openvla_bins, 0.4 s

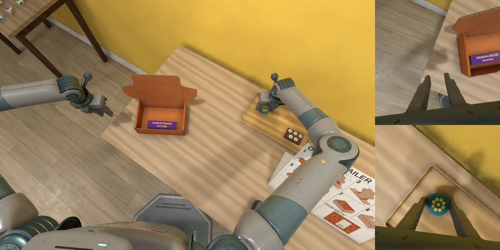R 403 -89 1117, 5 24 97, 100 5 -6, 62. L -376 -53 985, 13 29 95, 99 2 -14, 35. Base. Camera 1042, -4 -37 -93

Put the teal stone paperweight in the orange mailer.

127 128 126 128 128 128 101 128 128 128 128 128 128 69 128 128 128
